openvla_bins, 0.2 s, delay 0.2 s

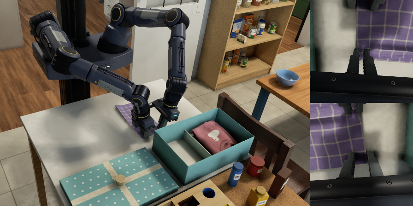R -45 136 1399, 6 73 68, 55 54 -63, 24. L 27 109 1447, -28 82 50, -56 -56 61, 7. Base. Camera 945, 10 -81 -58

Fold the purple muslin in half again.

127 127 129 128 128 128 12 127 127 129 128 128 128 5 128 128 128
